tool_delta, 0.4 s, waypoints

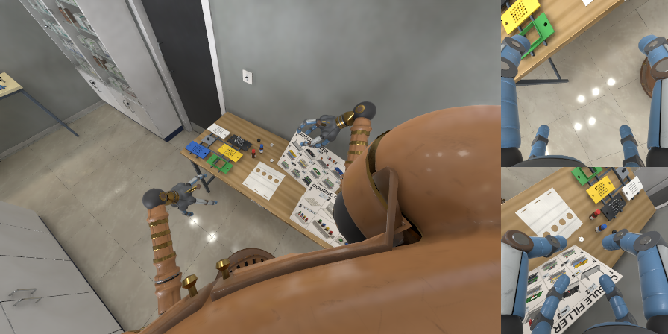R 297 670 620, -58 78 23, 45 8 89, 79, tips 0 -49 179, 50 0 179, 0 49 179, -49 0 179. L -289 845 365, 27 86 43, 91 -8 -42, 195, tips 0 110 179, 110 0 179, 0 -110 179, -110 0 179. Base. Head -25 57. Camera 1853, 0 84 54, 100 0 0

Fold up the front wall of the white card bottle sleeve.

R472485604488475537501i500500500m500500500r500500500 L504585612504516545500 B500500500
